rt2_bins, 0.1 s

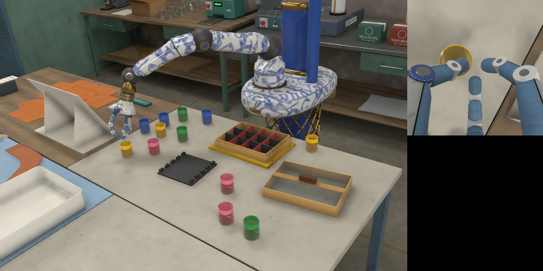R 713 -303 96, 42 1 -91, 1 -100 0, 19, tips 0 -18 146, 15 9 146, -15 9 146. Base. Camera 1557 1038 887, -62 -62 -47, -68 73 -8

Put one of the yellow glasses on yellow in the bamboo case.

0 128 128 126 128 128 128 221 128 128 128 128 128 128 128 128 128 128 128 128
